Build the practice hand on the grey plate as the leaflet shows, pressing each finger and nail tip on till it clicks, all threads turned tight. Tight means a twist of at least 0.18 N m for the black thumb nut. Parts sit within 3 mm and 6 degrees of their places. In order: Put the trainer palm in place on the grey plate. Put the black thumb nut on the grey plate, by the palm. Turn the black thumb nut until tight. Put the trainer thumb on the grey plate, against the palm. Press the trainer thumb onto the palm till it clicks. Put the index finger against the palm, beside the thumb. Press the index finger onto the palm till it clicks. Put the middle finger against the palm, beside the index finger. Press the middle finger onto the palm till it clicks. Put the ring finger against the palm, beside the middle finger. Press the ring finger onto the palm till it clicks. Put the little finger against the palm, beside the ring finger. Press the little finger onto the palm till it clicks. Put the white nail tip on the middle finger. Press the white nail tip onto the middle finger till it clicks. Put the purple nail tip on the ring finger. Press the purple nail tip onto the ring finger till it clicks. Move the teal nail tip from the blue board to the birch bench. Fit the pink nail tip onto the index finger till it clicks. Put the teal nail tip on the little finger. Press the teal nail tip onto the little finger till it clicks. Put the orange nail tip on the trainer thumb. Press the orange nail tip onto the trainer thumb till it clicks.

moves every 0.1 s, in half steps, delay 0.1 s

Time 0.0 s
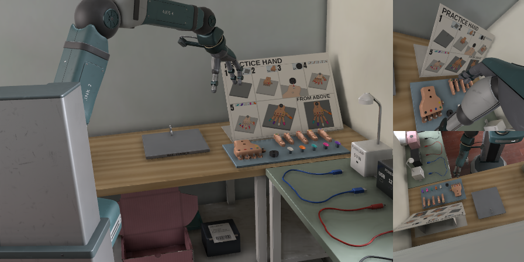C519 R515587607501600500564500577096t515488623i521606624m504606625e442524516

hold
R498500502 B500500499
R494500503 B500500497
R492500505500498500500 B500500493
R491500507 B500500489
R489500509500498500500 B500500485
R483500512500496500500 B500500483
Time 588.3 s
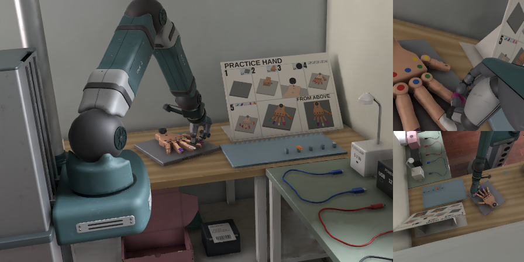C519 R491643632484598514558498581002t518533606i518558608m507543569e465527544

hold
R500500500
R500498500
R500498498
hold
hold
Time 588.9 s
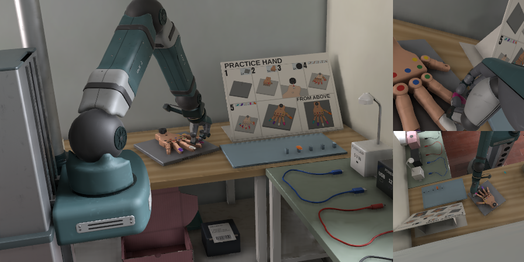C519 R491643632484598514558498581002t518534606i518558608m507543569e465527544

hold
R500498498506502499500
R502498498512504499500
R502500498516504499500
R500500498516504497500t500501500i501498499
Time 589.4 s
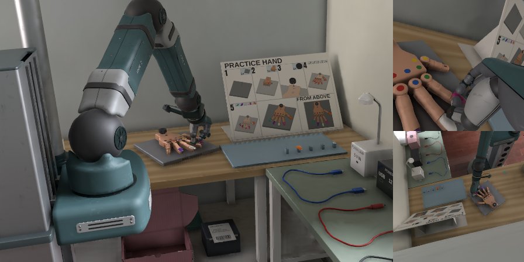C519 R491643632485597520559493580001t518534606i518557608m507543569e465527544

R500500498512502499500
Ri500498499
Rt500501500
R500500500500500500500
Rt500501500i500499500
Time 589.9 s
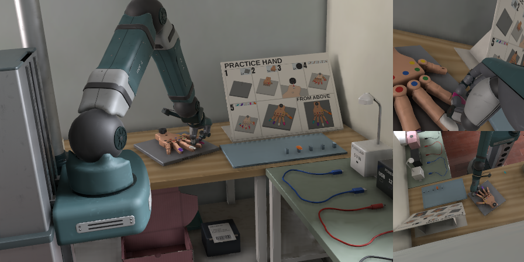C519 R491643632486596526561487579000t518534606i519555607m507543569e465527544

R500502500
hold
Rt500501500i500499500
hold
hold
R500502500i500498500
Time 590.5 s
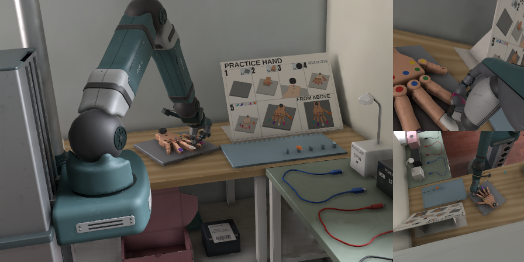C519 R491643632486596526561487579000t518535606i519555607m507543569e465527544

R502504500
hold
R500506498
hold
hold
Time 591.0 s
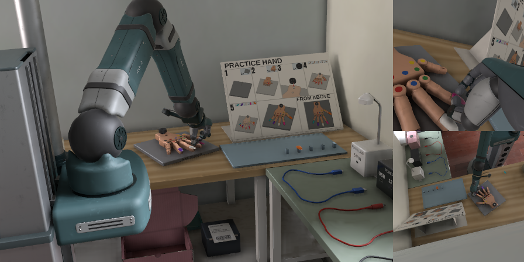C519 R491643632486596526561487578000t518535606i519554607m507543569e465527544

R500504498
hold
hold
hold
R498504498
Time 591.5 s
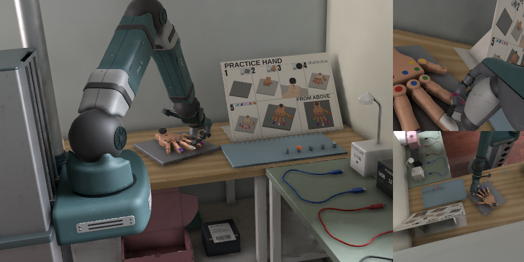C519 R491643632486596526561487578000t518535606i519554607m507543569e465527544

R498504496
hold
R498504496
hold
hold
